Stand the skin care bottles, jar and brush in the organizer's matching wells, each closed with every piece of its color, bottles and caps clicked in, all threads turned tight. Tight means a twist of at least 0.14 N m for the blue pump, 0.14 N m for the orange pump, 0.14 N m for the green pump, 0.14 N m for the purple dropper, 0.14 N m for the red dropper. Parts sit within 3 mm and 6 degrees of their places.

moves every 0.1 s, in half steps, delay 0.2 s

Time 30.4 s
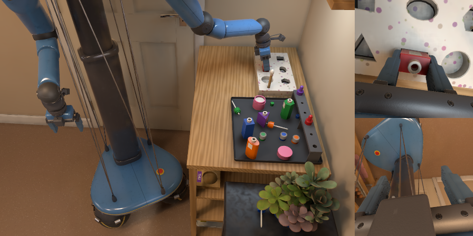C545 R383724458496599513400497492094e363651525 L607734568526597497491500400048e522654539

L500498500
L496488500
L492474500
L488456499
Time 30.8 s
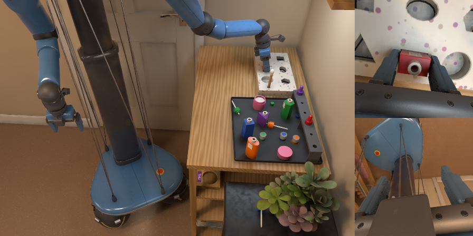C545 R383724458496599513400497492094e363651525 L607735568526596497491500400054e522654539

L484438495
L477430475
L472428449
L469440417504508502500
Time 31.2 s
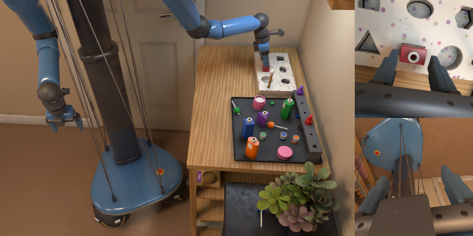C545 R383724458496599513400497492094e363651525 L605725568526596498491500400054e517657537

L469458391512522503500
L469476379524546503500
L471488377536568504503
L477496385542582508500
